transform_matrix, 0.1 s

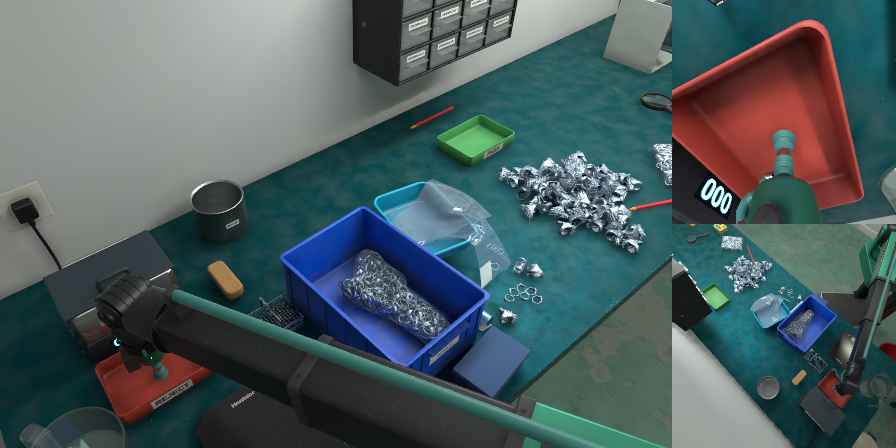R 384 815 4, 0 0 -100, -82 -57 0, 0. Camera -62 425 798, 73 12 -68, 13 -99 -4
matrix: 0.570 -0.822 0.001 0.384 -0.822 -0.570 -0.003 0.815 0.003 0.000 -1.000 0.004; gripper: 0.000

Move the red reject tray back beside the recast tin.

matrix: 0.570 -0.821 0.002 0.384 -0.821 -0.570 -0.003 0.814 0.003 0.000 -1.000 0.015
